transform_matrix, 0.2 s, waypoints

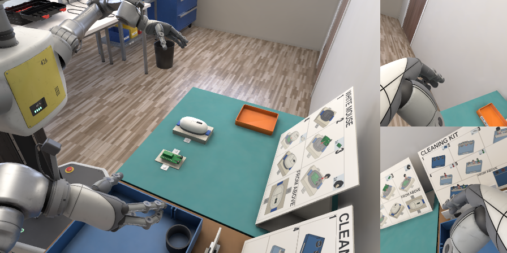R 617 -335 191, 30 81 -50, 89 -43 -15, 104, tips 9 -10 133, 26 112 135, 7 113 135, -11 43 74. L 490 400 216, 75 -46 -48, -47 -88 13, 104, tips 9 10 133, 25 -112 135, 6 -113 135, -11 -113 131. Base. Camera 782 -653 661, -15 76 -64, 97 23 5
right matrix: 0.332 0.893 0.303 0.617 0.403 -0.425 0.811 -0.335 0.853 -0.147 -0.501 0.191; gripper: 0.104; thumb: 0.009 -0.010 0.133; index: 0.026 0.112 0.135; middle: 0.007 0.113 0.135; ring: -0.011 0.043 0.074
left matrix: 0.478 -0.465 0.745 0.490 -0.129 -0.876 -0.465 0.400 0.869 0.126 -0.478 0.216; gripper: 0.104; thumb: 0.009 0.010 0.133; index: 0.025 -0.112 0.135; middle: 0.006 -0.113 0.135; ring: -0.011 -0.113 0.131
base: 0.000 0.000 0.000

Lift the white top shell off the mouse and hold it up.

right matrix: 0.332 0.893 0.304 0.617 0.402 -0.425 0.811 -0.335 0.853 -0.147 -0.500 0.191; ring: -0.010 0.043 0.071
left matrix: 0.477 -0.466 0.745 0.490 -0.129 -0.876 -0.464 0.399 0.869 0.125 -0.478 0.216; index: 0.023 -0.112 0.135; middle: 0.005 -0.104 0.135; ring: -0.011 -0.110 0.131
